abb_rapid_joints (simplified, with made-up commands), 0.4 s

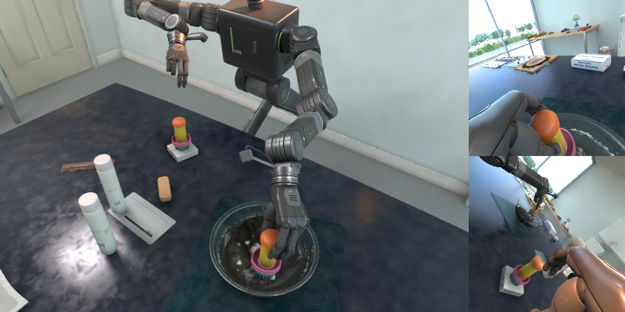R joints 114 58 -99 144 46 -47 51, 405 -67 203, 38 17 -91, 53 76 37, 62, tips 15 8 124, 24 85 125, 6 86 125, -10 40 66, -21 39 60. L joints 78 40 -35 45 21 -57 64, 742 566 159, 46 -3 -89, -46 -86 -21, 31, tips 16 -22 124, 24 -68 125, 6 -68 125, -10 -43 56, -22 -41 51. Torso joints 186. Base. Camera 1103 757 765, -59 -48 -65, -64 77 1
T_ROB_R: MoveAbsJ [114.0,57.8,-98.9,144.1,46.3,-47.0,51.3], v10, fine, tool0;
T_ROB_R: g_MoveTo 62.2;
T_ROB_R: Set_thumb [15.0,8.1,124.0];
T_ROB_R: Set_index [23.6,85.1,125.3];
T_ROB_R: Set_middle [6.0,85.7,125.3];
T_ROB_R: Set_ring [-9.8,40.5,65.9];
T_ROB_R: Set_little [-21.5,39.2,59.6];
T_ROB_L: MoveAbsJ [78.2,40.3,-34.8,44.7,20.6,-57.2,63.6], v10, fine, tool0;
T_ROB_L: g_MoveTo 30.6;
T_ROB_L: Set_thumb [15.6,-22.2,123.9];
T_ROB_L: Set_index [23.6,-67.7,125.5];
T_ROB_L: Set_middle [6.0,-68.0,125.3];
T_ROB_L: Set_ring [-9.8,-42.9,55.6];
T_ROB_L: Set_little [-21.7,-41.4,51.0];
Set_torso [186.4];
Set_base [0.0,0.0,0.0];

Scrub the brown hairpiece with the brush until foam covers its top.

T_ROB_R: MoveAbsJ [114.0,57.8,-99.0,144.0,46.3,-46.9,51.2], v10, fine, tool0;
T_ROB_R: g_MoveTo 62.5;
T_ROB_R: Set_thumb [15.1,8.2,124.0];
T_ROB_R: Set_index [23.6,84.9,125.3];
T_ROB_R: Set_middle [6.1,85.5,125.3];
T_ROB_R: Set_ring [-9.9,40.5,66.1];
T_ROB_R: Set_little [-20.9,39.1,59.2];
T_ROB_L: MoveAbsJ [76.6,38.7,-35.2,50.2,17.7,-61.4,68.2], v100, fine, tool0;
T_ROB_L: g_MoveTo 16.1;
T_ROB_L: Set_thumb [17.7,-52.6,114.1];
T_ROB_L: Set_index [21.7,-52.2,120.3];
T_ROB_L: Set_middle [5.2,-52.6,118.7];
T_ROB_L: Set_ring [-9.9,-43.1,55.2];
T_ROB_L: Set_little [-21.0,-40.6,51.8];
Set_base [0.0,0.1,0.0];
